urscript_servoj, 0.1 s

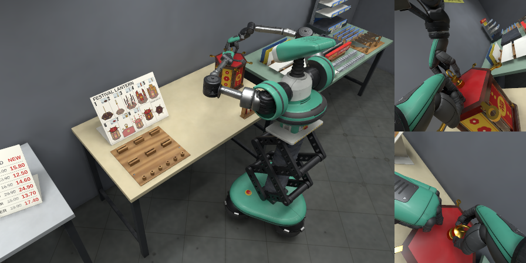R joints 116 38 -105 78 94 -54 18, 654 -137 251, -1 0 -100, 91 41 -1, 23, tips 15 27 124, 23 65 126, 6 66 125, -11 43 56, -22 42 51. L joints 98 30 -94 92 62 -25 30, 604 -81 215, 29 -34 -90, -58 69 -44, 0, tips 21 -44 80, 17 -47 124, 6 -44 74, -10 -40 67, -22 -39 60. Torso joints 223. Base. Camera -646 1263 1323, 55 -47 -69, -63 -77 3
servoj([2.0327, 0.6559, -1.8282, 1.3647, 1.6455, -0.9425, 0.3100]) # right
rq_move(194) # right
set_thumb([0.015, 0.027, 0.124]) # right
set_index([0.023, 0.065, 0.126]) # right
set_middle([0.006, 0.066, 0.125]) # right
set_ring([-0.011, 0.043, 0.056]) # right
set_little([-0.022, 0.042, 0.051]) # right
servoj([1.7145, 0.5252, -1.6441, 1.6132, 1.0868, -0.4442, 0.5312]) # left
rq_move(255) # left
set_thumb([0.021, -0.044, 0.080]) # left
set_index([0.017, -0.047, 0.124]) # left
set_middle([0.006, -0.044, 0.074]) # left
set_ring([-0.010, -0.040, 0.067]) # left
set_little([-0.022, -0.039, 0.060]) # left
set_torso([0.223])
set_base([0.000, 0.000, 0.0000])

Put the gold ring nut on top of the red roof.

servoj([2.0282, 0.6543, -1.8320, 1.3651, 1.6365, -0.9374, 0.3236]) # right
rq_move(235) # right
set_thumb([0.015, 0.041, 0.120]) # right
set_index([0.022, 0.059, 0.124]) # right
set_middle([0.006, 0.057, 0.122]) # right
set_little([-0.021, 0.041, 0.051]) # right
servoj([1.7030, 0.5227, -1.6454, 1.6077, 1.0747, -0.4377, 0.5334]) # left
set_thumb([0.022, -0.044, 0.080]) # left
set_index([0.017, -0.047, 0.125]) # left
set_ring([-0.010, -0.040, 0.066]) # left
